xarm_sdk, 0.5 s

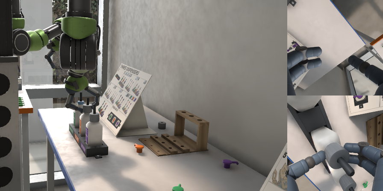R 269 -3 129, 32 -23 -92, 74 -54 39, 30, tips 0 -23 129, 12 23 130, -12 24 130. L 367 386 242, 0 0 -100, -34 94 0, 45, tips 0 32 130, 12 -31 131, -12 -31 131. Base. Camera -479 -1051 464, 69 69 -20, 71 -70 5
right.set_servo_cartesian([269.3, -3.1, 129.2, 156.8, -0.1, 54.2])
right.set_gripper_position(200)
right.move_thumb(0.0, -23.4, 128.6)
right.move_index(11.5, 22.7, 129.8)
right.move_middle(-11.5, 24.0, 130.5)
left.set_servo_cartesian([366.9, 385.7, 242.4, -179.9, -0.2, -160.1])
left.set_gripper_position(306)
left.move_thumb(0.0, 31.7, 129.5)
left.move_index(11.5, -30.8, 130.8)
left.move_middle(-11.5, -30.8, 130.8)
base.move(0.0, 0.0, 0.0)

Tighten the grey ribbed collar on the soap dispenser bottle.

right.set_servo_cartesian([266.8, -4.9, 127.6, 156.5, -0.5, -16.3])
right.set_gripper_position(101)
right.move_thumb(0.0, -11.7, 123.7)
right.move_index(11.5, 13.8, 126.0)
right.move_middle(-11.5, 13.9, 126.4)
left.set_servo_cartesian([367.2, 385.5, 242.3, -179.8, -0.2, -160.1])
left.set_gripper_position(305)
left.move_thumb(0.0, 31.9, 129.1)
left.move_index(11.5, -30.8, 130.1)
left.move_middle(-11.5, -30.8, 130.1)
base.move(0.0, -0.1, 0.0)
